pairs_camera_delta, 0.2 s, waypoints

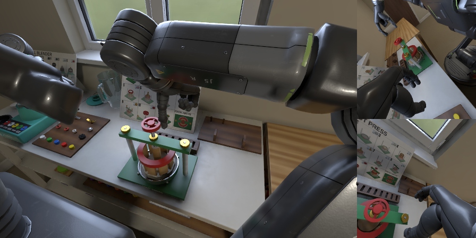R -6 -13 425, 3 77 64, 62 -52 59, 76, tips 15 1 124, 24 92 126, 6 92 125, -10 39 63, -22 39 58. L -404 -34 581, 2 78 63, -94 -21 29, 40, tips 15 -19 125, 24 -74 126, 6 -74 125, -10 -40 66, -22 -39 59. Base. Camera 1288, -4 -77 -64

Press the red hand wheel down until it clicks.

R: position x=+62 y=+21 z=-15 rotation rx=-0.3 ry=-1.2 rz=-1.3 grip=+1 thumb thumb_x=+0 thumb_y=+0 thumb_z=+0 index index_x=+0 index_y=+0 index_z=+0 middle middle_x=+0 middle_y=+0 middle_z=+0 ring ring_x=+0 ring_y=+0 ring_z=+2 little little_x=+0 little_y=+0 little_z=+0 | L: position x=+0 y=-1 z=+0 grip=+1 thumb thumb_x=+0 thumb_y=+0 thumb_z=+0 index index_x=+0 index_y=-1 index_z=+0 middle middle_x=+1 middle_y=-1 middle_z=+0 ring ring_x=-1 ring_y=+0 ring_z=-1 little little_x=+1 little_y=+0 little_z=+0 | base forward=+0 left=+0 turn_left=+0.0
